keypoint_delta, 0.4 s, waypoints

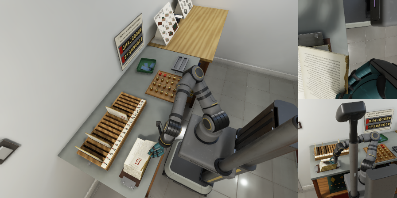R -17 748 199, -82 50 -28, 55 82 -15, 1, tips 14 31 104, 17 46 105, 4 44 104. Base. Camera 887, -3 81 59, 100 4 0

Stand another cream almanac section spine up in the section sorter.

R499450522500518559492504544t500512495i500493497m500497499 B500500500
